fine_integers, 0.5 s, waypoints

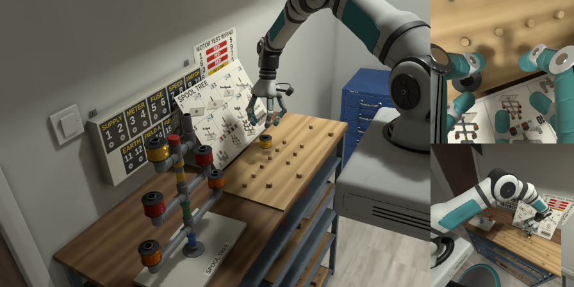R 579 -327 135, -2 29 -96, 92 38 9, 64, tips 0 -40 146, 38 -13 146, 23 32 147, -23 32 147, -38 -12 146. Base. Camera 12 757 767, 51 -70 -50, -84 -54 -10
57925,-32695,13467,-16217,-24472,-3488,6362,0,-4013,14616,3801,-1259,14641,2347,3234,14673,-2301,3191,14673,-3776,-1224,14640,0,0,0

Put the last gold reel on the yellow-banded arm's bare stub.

59674,-38004,10557,-16480,-24139,-3714,6367,0,-4022,14614,3759,-1278,14633,2392,3189,14665,-2303,3215,14602,-3758,-1218,14633,0,1,-2
